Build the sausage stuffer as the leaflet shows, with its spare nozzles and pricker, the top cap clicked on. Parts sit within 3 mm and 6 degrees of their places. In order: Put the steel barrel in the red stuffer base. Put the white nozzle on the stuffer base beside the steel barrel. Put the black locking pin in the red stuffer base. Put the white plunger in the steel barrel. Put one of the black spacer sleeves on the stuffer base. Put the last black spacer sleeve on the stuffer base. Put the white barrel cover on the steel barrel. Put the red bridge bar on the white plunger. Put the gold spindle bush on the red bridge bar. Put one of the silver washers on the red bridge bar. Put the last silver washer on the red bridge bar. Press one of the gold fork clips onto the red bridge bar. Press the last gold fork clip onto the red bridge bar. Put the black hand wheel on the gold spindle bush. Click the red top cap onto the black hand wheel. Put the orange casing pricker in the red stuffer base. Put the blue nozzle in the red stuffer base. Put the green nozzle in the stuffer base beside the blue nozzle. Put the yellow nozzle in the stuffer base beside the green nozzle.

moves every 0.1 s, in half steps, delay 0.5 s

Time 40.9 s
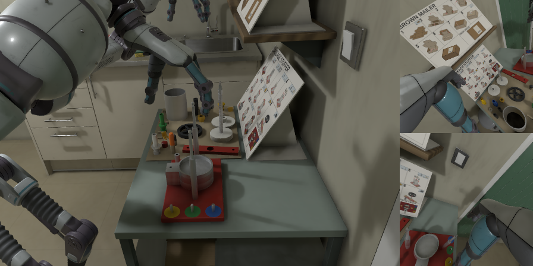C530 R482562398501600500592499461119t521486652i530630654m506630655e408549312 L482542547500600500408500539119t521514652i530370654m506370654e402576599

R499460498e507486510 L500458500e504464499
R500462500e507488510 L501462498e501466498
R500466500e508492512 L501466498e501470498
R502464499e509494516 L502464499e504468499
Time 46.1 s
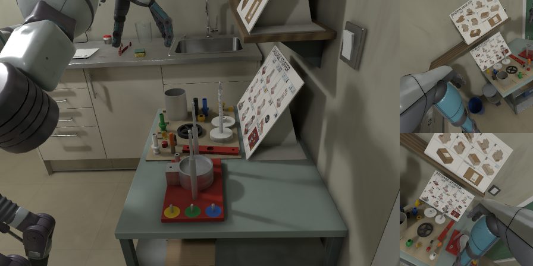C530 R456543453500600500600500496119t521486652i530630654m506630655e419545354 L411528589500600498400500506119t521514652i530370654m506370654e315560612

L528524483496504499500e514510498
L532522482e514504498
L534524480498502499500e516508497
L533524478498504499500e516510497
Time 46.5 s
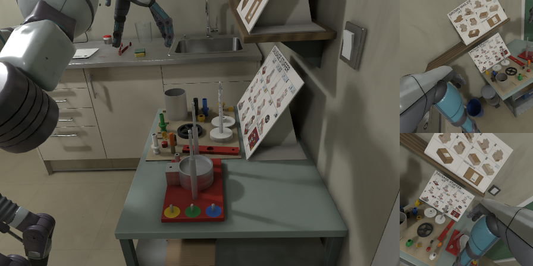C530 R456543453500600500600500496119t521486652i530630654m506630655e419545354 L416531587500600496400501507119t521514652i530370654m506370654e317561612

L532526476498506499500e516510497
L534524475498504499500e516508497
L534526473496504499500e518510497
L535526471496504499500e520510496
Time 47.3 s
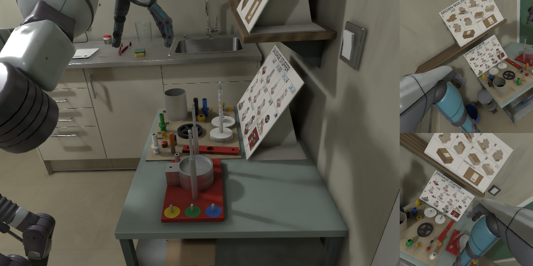C530 R456543453500600500600500496119t521486652i530630654m506630655e419545354 L429541578500600493401501512119t521514652i530370654m506370654e323564611

L535524462499506498500e524506495
L535526462499506498500e524504495
L535526462498506499500e522502496
L534526461498506499500e522498496
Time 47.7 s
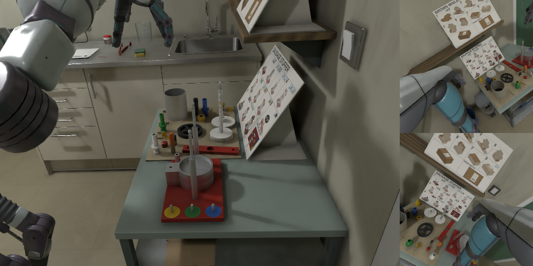C530 R456543453500600500600500496119t521486652i530630654m506630655e419545354 L436547571500600491401501516119t521514652i530370654m506370654e327564610

L534524459499506498500e520496496
L532524459499506498500e518494497
L530524460e516490497
L528524460499504498500e516490497
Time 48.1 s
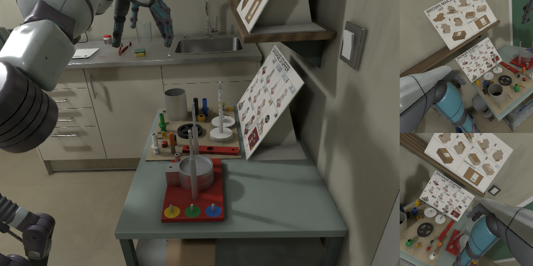C530 R456543453500600500600500496119t521486652i530630654m506630655e419545354 L443553564500600490402502520119t521514652i530370654m506370654e332565609

L526524461499506498500e516488497
L526524461499506498500e516488497
L524524462500506500500e519488494
L524522462502506499500e519486494
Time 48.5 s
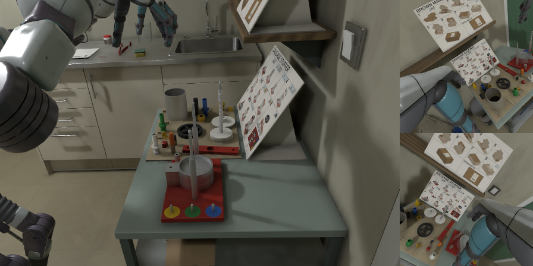C530 R456543453500600500600500496119t521486652i530630654m506630655e419545354 L450558555500599490403503524119t521514652i530370654m506370654e337564608

L522522462501506498500e517484495
L521526465501504498500e512484498
L519522467500504500500e512484498
L516520470502504499500e515484495
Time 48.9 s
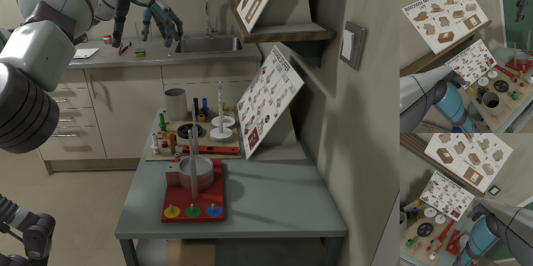C530 R456543453500600500600500496119t521486652i530630654m506630655e419545354 L455563548500599490404503528119t521514652i530370654m506370654e341562608

L516520470502504499500e515486495
L515522473502504499500e511480497
L513522475502504499500e511482497
L512518478501504498500e508480498
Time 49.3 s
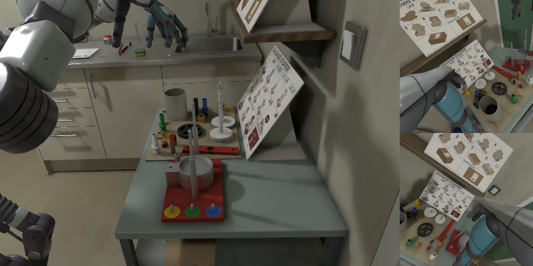C530 R456543453500600500600500496119t521486652i530630654m506630655e419545354 L460568540500600491405502531119t521514652i530370654m506370654e345559607

L510520478502504499500e510482497
L511518480e508480498
L509518483502502499500e506480498
L508518485504502499500e506484498
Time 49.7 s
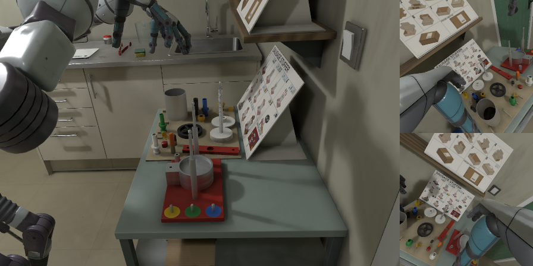C530 R456543453500600500600500496119t521486652i530630654m506630655e419545354 L463572535499600493406502534119t521514652i530370654m506370654e348555606

L507516488e506486498
L507516488502502499500e504484499
L505516490502502499500e502484499
L504514493502502499500e502482499
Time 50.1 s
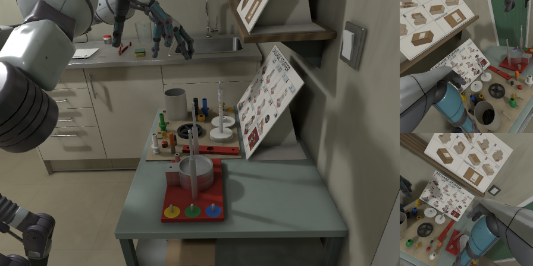C530 R456543453500600500600500496119t521486652i530630654m506630655e419545354 L465576531499600494407502536119t521514652i530370654m506370654e350551605

L504514493502502499500e502486499
L505512494502502499500e504486499
L503514495e502488501
L503512497502500499500e502490501
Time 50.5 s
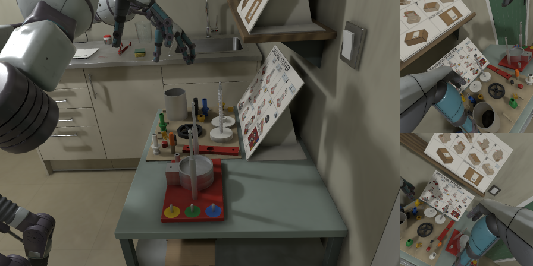C530 R456543453500600500600500496119t521486652i530630654m506630655e419545354 L466579528500600496407501537119t521514652i530370654m506370654e351548605

Re501500502 L501510498e502488499
L501508498502500499500e501486498
L502510499e499486498
L502508499502500499500
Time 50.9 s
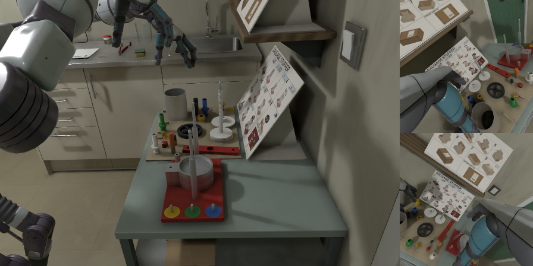C530 R456543453500600500600500496119t521486652i530630654m506630655e419545354 L467582527500600497408501538119t521514652i530370654m506370654e352545604

L500506500
L500506500
L500504500502502499500e501492498
L500504500e498492501
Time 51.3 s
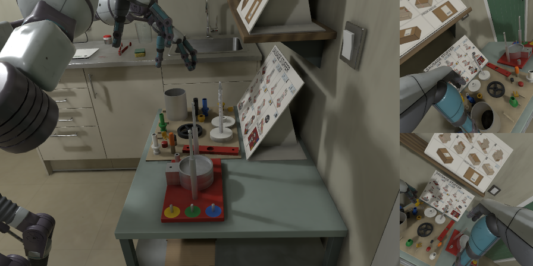C530 R456543453500600500600500496119t521486652i530630654m506630655e419545354 L467584527500600499408501538119t521514652i530370654m506370654e352543604

Le501492498
L500502500
hold
hold
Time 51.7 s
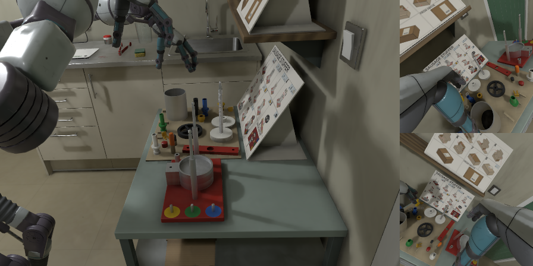C530 R456543453500600500600500496119t521486652i530630654m506630655e419545354 L467586527500600500408500539119t521514652i530370654m506370654e352542604

hold
R501504498 L500504500
R509514481501496496500e485484458 L498522501t500497501i500503501m500504500
R518530461503492489500e469472417 L496544501i500502501m500501500
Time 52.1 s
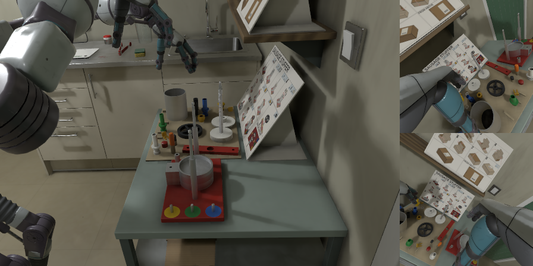C530 R456543453500600500600500496119t521486652i530630654m506630655e419545354 L468586527500600500408500539119t521514652i530370654m506370654e352541604

R527544436505490482500e451478379 L492566500501498502500t500486504i500509503m500505501
R530556420506488479500e446514374 L491578498t500498500i500501500m500502500
R536560412508486479500e440546378 L496570501t500495501i500502500
R539564413509486481500e436566385 L501552502t500488502i500506501m500505500
R539562415508486479500 L502526501t500503500i500496499m500501500
